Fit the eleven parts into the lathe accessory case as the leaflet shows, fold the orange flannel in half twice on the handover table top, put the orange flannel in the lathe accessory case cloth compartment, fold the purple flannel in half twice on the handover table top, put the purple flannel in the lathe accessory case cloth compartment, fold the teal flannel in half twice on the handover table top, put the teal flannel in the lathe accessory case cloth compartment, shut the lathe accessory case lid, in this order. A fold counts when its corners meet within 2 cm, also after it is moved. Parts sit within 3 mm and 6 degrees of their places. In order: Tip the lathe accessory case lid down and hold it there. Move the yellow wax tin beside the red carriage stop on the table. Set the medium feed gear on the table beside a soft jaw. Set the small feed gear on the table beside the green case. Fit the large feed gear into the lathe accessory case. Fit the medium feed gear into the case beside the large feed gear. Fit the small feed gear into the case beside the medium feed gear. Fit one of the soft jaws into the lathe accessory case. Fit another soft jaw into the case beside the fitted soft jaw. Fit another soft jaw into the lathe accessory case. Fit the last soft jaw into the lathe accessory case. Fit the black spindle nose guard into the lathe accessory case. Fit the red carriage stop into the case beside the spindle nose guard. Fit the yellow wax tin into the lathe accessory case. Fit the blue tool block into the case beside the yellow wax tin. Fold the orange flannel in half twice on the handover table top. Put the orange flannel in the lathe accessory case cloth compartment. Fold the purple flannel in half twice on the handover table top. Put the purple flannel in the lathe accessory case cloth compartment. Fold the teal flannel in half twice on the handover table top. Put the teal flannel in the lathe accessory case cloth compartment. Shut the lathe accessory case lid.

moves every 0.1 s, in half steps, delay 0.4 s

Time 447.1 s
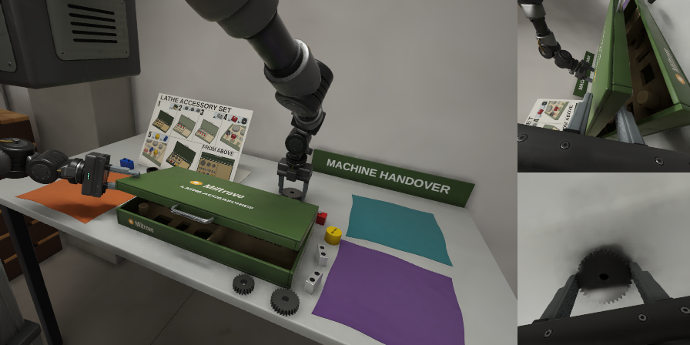C525 R543619466507598516592500462074e528518403 L426595422598517513486596477033e323561366

R567458442
R571474435
R575486434
R578492430
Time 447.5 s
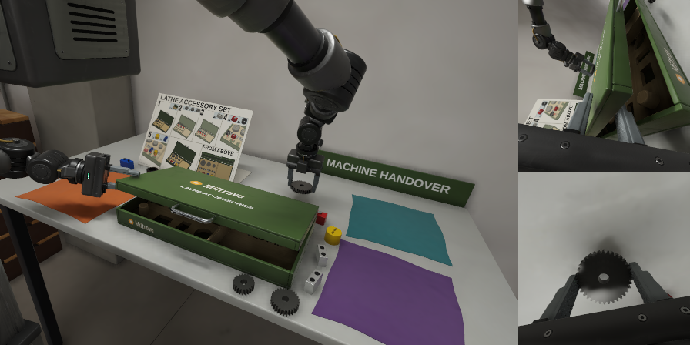C525 R550608460507598516592500462074e541512393 L426595423598517513486596477033e323561367

R576492430
R567492423
R556492419
R534494416500492500500e532474425
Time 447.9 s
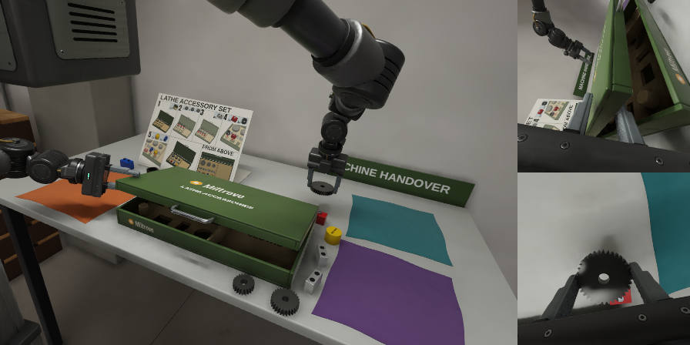C525 R565602447507598516592500462074e552508381 L426595423598517513486596477033e323561367

R517494410500486500500e531470419
R496496403500482500500e529468410
R483496397500482500500e526464407
R473498395500482500500e521460410
